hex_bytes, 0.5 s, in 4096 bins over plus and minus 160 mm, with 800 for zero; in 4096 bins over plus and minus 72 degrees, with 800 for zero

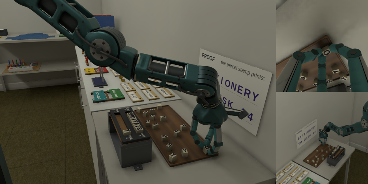R 215 416 553, 0 100 0, -69 0 -73, 14, tips 0 -9 152, 25 14 154, -8 5 152. Base. Camera 1173, 0 39 92, 100 0 0

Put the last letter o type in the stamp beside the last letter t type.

7EF8196ED8018556F4FFB800800800800800800800800800800800800
